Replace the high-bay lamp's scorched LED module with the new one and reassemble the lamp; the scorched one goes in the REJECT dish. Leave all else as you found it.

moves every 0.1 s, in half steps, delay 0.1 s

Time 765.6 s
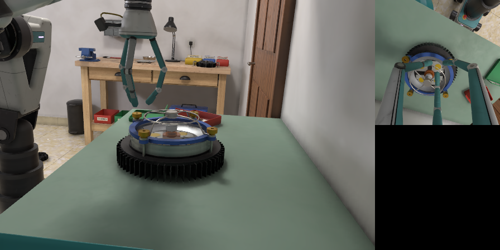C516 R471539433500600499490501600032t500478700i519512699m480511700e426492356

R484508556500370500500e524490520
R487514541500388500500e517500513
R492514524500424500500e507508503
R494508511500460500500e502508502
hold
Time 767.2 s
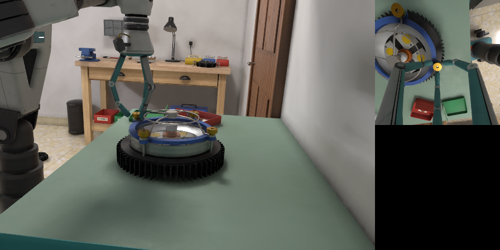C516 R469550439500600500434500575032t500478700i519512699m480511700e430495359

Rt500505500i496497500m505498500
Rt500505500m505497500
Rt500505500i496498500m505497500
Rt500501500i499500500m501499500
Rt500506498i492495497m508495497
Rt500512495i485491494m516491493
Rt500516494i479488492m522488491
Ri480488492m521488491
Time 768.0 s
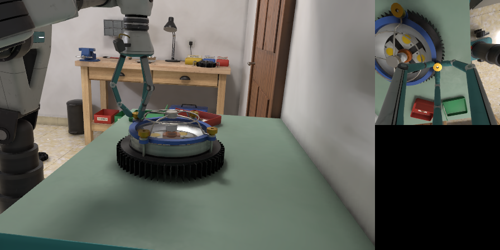C516 R469550439500600500434500575018t500485699i513509699m486509699e430496359

hold
Ri482488492m520487491
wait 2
R498496502500530500500
R498496502500560500500
R498496502500584500500
R498496502500592500500e491488496
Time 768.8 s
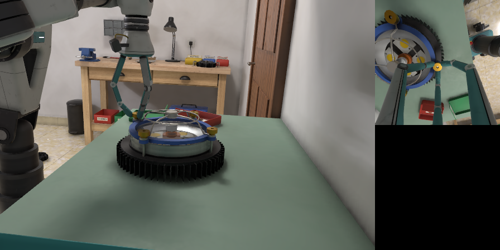C516 R469550439500600500461500592018t500485699i514508699m487509699e430495359

R498496502500594500500m518486492
R498496502500594500500
R498496502500594500500
R498496502500594500500
R498496502500594500500e491490494
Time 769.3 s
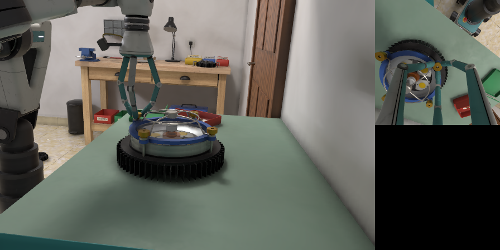C516 R469550439500600500528500596018t500485699i514508699m487509699e430493359

R498496502500594500500
R498496502500594500500
R498496502500594500500
R498496502500594500500i480489492m517485492
R498496502500594500500e491490496
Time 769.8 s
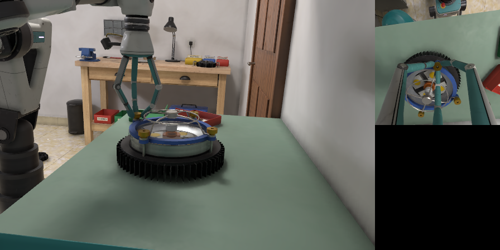C516 R469550439499600500578500563018t500485699i514507699m488509699e429491358

R498496502500594500500
R496496503500592500500i479492492m514482493
R496498503500476500500i477494492m509480493
Ri476495492m508478493
hold
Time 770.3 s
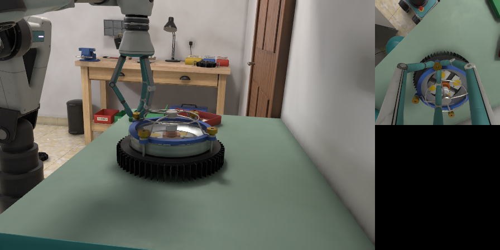C516 R469550439500600500591500541018t500484699i513508699m486506699e429490358

Ri481490492m517485492
Ri484487493m520489492
R498498500500502500500i486486493m521490492
hold
Ri485485492m521491492
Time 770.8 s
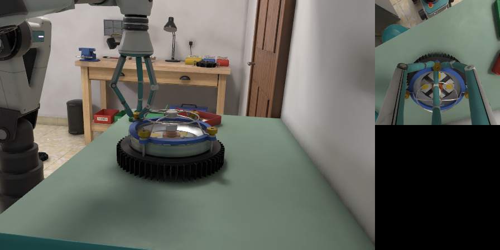C516 R469550440501600500587499549018t500484699i511509699m484505699e429490358

hold
R498498502500500500500
Ri485485492m522491492
hold
Rm522492492
Rt500511496i488490494m517494494
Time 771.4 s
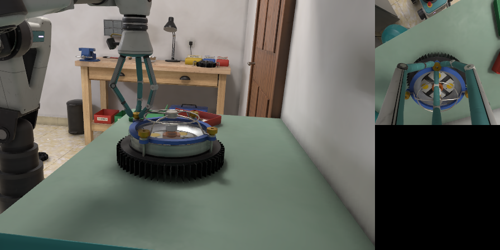C516 R469550440501600500588499548019t500484699i513507699m484506699e429490358

R500498500500496502500t500504499i496497498m506498498
R500498500501494504500t500499500i500501500m499500500
Rt500499500i500502500
R500498500t500498500i501501500m498501500
Rt500498500i501501500m497502500
Rm496502500
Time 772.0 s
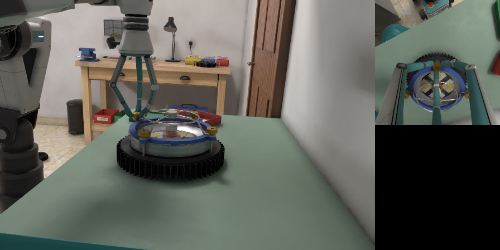C516 R469550439500600500586500550024t500481699i515510699m484506699e429490358

hold
Rm495503501
Rm494503501
Rt500501500
R500490502m493503501
R500472500
R502448500498496500500t500495500i505503500m489507501
R506426499498488500500t500489500i511506500m486511500
R515410495498466500500t500484500i515508500m485512499
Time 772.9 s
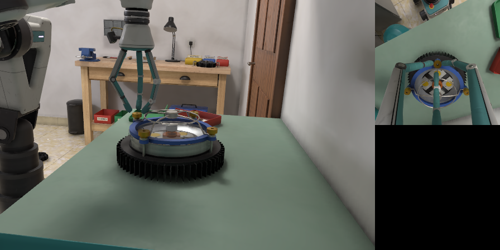C516 R470543439500600500585500552040t500476699i520512699m472513700e429487359

R532398486500438502500m494506499
R545394478500414502500m500501500
R550398473500400500500m503499500e493436516
R544416476500408500500e480422512
R533434482500428498500m501500500e475426509
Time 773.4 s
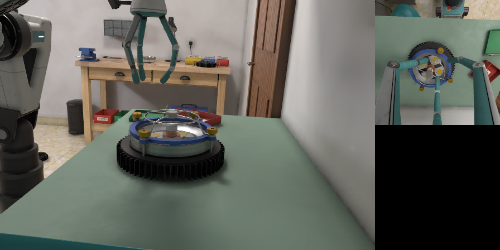C516 R478523434499600500545501589060t500464699i531518699m467518699e429477363

R520458488500454498500
hold
hold
hold
hold
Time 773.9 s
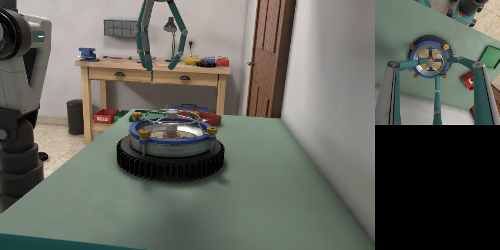C516 R481518433500600500526500597060t500464699i531518699m468518699e428472364

hold
hold
hold
hold
hold
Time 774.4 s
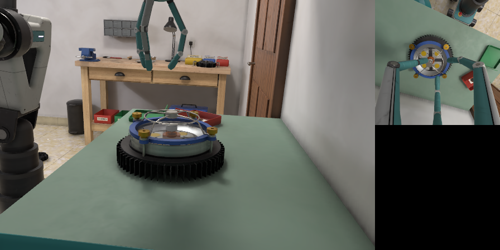C516 R481518433500600500526500597060t500464699i531518699m468518699e428472364

hold
hold
hold
hold
hold
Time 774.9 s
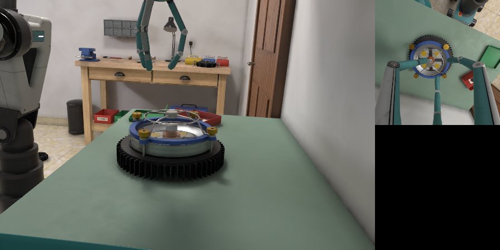C516 R481518432500600500526500596060t500464699i531518699m468518699e428472364

done
